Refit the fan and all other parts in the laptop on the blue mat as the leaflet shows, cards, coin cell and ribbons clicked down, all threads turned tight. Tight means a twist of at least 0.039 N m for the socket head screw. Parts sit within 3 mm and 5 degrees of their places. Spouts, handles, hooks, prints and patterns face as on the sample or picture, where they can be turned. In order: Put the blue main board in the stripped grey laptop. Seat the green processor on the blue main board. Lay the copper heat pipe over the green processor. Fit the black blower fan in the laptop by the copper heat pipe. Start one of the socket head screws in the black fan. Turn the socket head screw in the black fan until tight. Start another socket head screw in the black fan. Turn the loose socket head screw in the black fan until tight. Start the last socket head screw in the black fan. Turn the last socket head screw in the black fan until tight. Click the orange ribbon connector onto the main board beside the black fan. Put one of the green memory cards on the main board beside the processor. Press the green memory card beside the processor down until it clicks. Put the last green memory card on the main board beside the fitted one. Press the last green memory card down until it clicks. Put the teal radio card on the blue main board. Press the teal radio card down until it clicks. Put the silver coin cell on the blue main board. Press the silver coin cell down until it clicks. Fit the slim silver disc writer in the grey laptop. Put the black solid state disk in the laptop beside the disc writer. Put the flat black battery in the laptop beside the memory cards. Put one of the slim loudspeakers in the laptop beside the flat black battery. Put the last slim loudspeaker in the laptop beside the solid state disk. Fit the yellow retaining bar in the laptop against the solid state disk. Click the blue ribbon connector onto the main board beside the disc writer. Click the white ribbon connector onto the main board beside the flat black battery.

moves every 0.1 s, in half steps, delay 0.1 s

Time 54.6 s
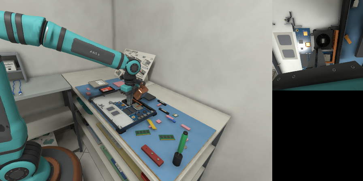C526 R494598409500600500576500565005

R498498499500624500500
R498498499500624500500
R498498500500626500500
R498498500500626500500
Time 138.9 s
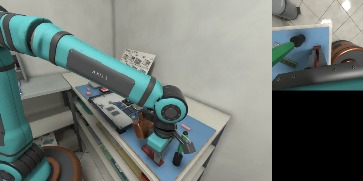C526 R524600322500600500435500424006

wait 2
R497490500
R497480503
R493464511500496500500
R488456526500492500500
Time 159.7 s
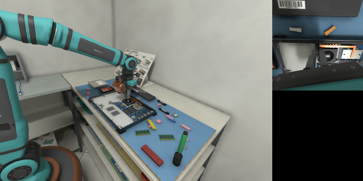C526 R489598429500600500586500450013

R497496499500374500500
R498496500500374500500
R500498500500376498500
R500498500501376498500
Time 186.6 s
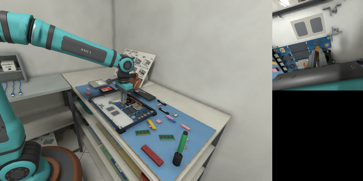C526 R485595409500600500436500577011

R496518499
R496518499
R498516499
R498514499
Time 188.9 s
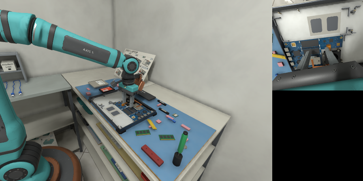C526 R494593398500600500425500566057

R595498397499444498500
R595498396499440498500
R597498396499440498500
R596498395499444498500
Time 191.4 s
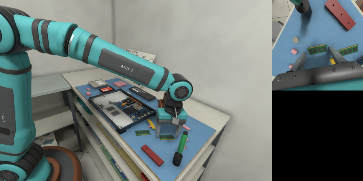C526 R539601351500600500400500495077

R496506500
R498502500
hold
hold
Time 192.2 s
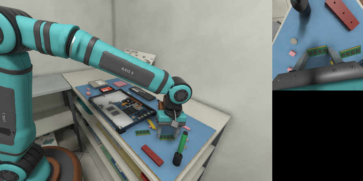C526 R539603351500600500400500495067

hold
R498498502500500500496
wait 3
R498488500
R496480500500502500500
R496470504500516500500
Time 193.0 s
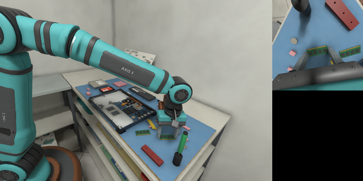C526 R539602351500600500400500495067

R492466508500532500500
R482462520500556500500
R471462529500578500500
R463470540500594500500
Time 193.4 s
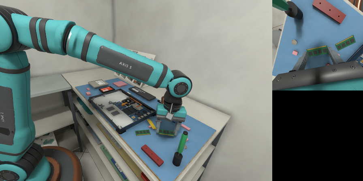C526 R537596353500600500402500520067

R460480543500600500500
R462490542500604500500
R462494541500606500500
R464496538500606500500
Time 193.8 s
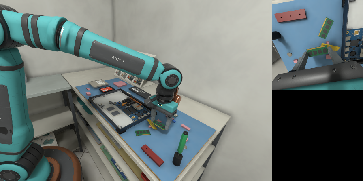C526 R530593361500600500435500576067

R463496538500606500500
R467498537500606500500
R467496536500606500500
R466498535500606500500
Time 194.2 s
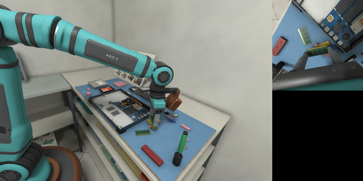C526 R524593368500600500498500600067

R466498534500606500500
R467496535500606500500
R468496536500606500500
R468498536500606500500
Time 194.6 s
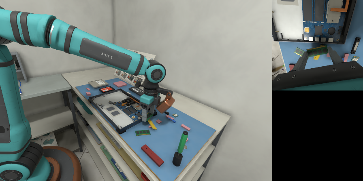C526 R518593374500600500563500578067

R467498535500606500500
R466498537499606502500
R463496538499606502500
R463498541500606500500
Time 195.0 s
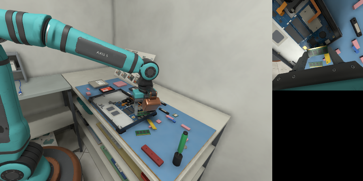C526 R512593381500600500598500520067

R461498542500606500500
R459498546500604500500
R456498547500600500500
R457500547502584499500
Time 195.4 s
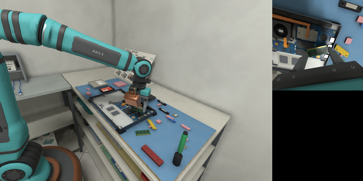C526 R504593391500600499585500447067

R462504541503566501500
R472508529501538502500
R480508520
R488506511
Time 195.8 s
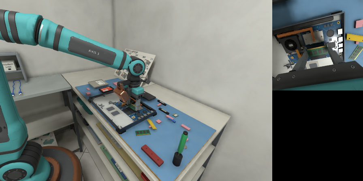C526 R499594396500600500565500424067

R493504505
hold
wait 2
R498498499500502500500
hold
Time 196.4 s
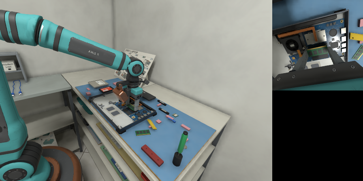C526 R498596397499600500565500424067

R500502500
R500508500501500498500
R500514500
R498514499
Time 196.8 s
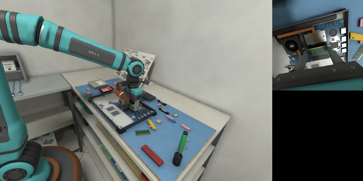C526 R498596397499600500564500423067

R498510499
R498506499
hold
hold
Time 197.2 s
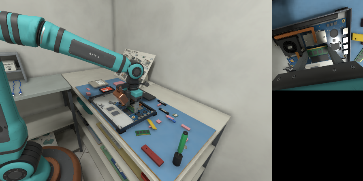C526 R498599397500600500564500423067

R497498500498500499510
R497498500498500499505
hold
hold
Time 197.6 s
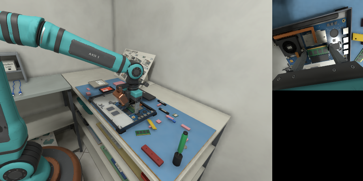C526 R498599397500600500564500423075

R498494499
R498490499
R498488499
hold
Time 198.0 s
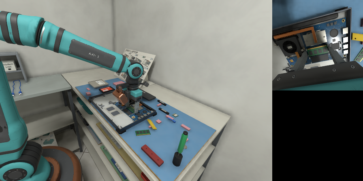C526 R498598397500600500564500423072

R499494502500500500468
R499498502
R498500499
R498504499
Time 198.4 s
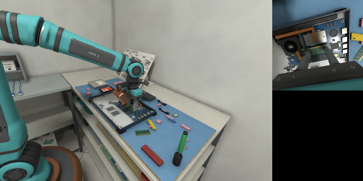C526 R498598398500600500564500423040

R498506499
R497510500
R497512500
R497516500
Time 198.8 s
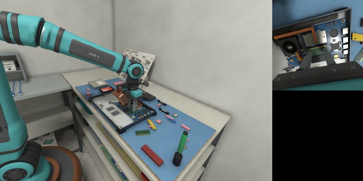C526 R498599397500600500564500423040

R498520499
R498524499
R498526499
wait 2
R497516500
R497504500
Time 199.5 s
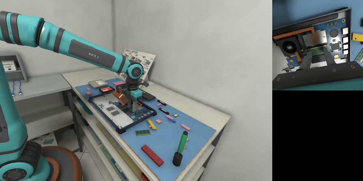C526 R498599397501600500564500423040

R497488500
R500472497500498500500
R505464478501488498500
R513468453500474500537
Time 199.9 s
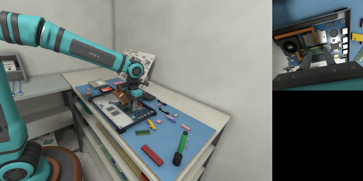C526 R498597397500600500564500424040

R523480422500450500500
R533488401500428500500
R537494389500414500500
R536496388500408500500
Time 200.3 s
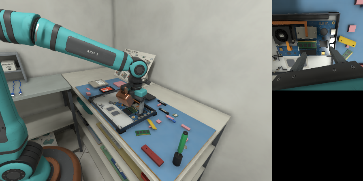C526 R502593385500600500583500445077

R536500388499410498500
R533504392499420498500
R526510412498440498500
R519514436498460500500
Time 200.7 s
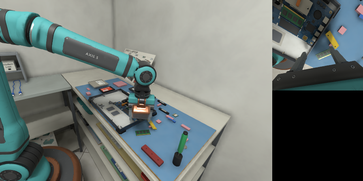C526 R509593364500600501600500499077

R511516461498480500500
R507514479
R501508492
R498504498
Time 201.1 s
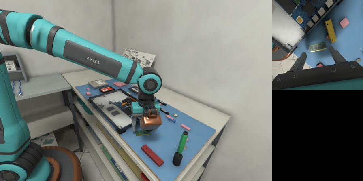C526 R512597355499600501599500517077

hold
R498500502
hold
hold
hold
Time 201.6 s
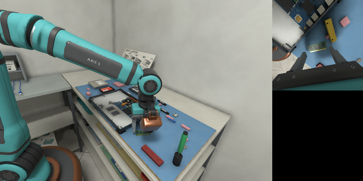C526 R512598355500600500599500517077

R498510500
R498522500
R498526500
R500520502
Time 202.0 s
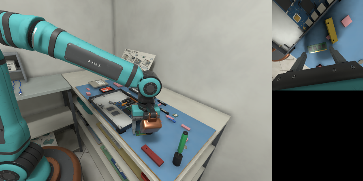C526 R512600355500600500599500517077

R498512502
R498506502
hold
hold
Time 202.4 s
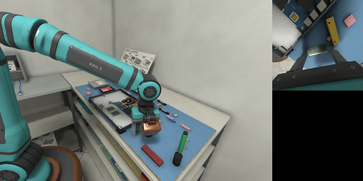C526 R512603355500600500599500517077

R498498500500498498486
hold
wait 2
R498498500498500500495
hold
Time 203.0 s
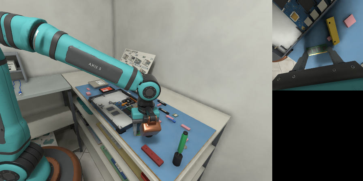C526 R512603355500600500598500518067

hold
hold
R498490502
R498480502500498500500
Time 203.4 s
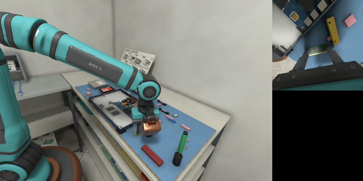C526 R512603355500600500598500518067

R497466506500486500500
R492458513500468500500
R483456531500440500500
R474460549500418500500
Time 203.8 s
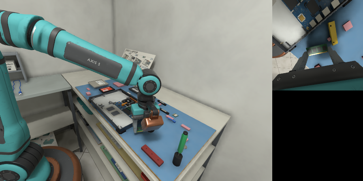C526 R511596357500600500593500536067

R468472560500402500500
R467484562502396501500
R466494560502392501500
R467496560503392500500
